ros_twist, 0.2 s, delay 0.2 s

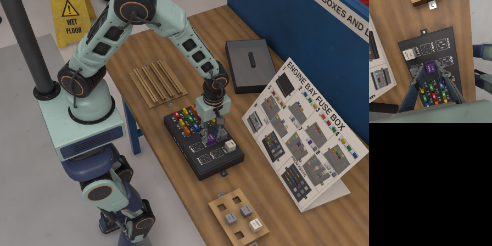R 367 -192 92, 0 0 -100, -100 -1 0, 35. Base. Camera -73 -873 1156, 28 56 -78, 89 -45 -1

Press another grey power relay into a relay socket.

twist: {linear: {x: -0.020, y: -0.216, z: 0.041}, angular: {x: 0.03, y: 0.00, z: 0.01}}
gripper: {position: 0.042}
cmd_vel: {linear: {x: 0.000, y: 0.000}, angular: {z: 0.00}}
